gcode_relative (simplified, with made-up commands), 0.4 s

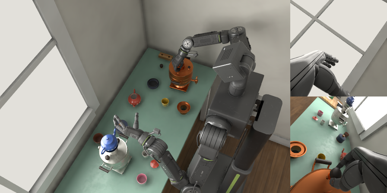R 461 -333 248, -1 0 -100, 44 90 0, 13, tips 12 21 104, 13 54 105, 5 38 52, -8 36 47, -18 35 42. L 453 277 640, 68 -73 2, -70 -65 -30, 81, tips 13 10 103, 18 -89 104, 3 -90 105, -11 -90 102, -24 -88 86. Base. Camera 15 737 1748, 31 -44 -84, -89 -45 -9

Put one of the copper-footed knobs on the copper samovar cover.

T1 G91 G1 X-0.1 Y0.3 Z-7.3 A0.0 B0.0 C0.0 S0.0
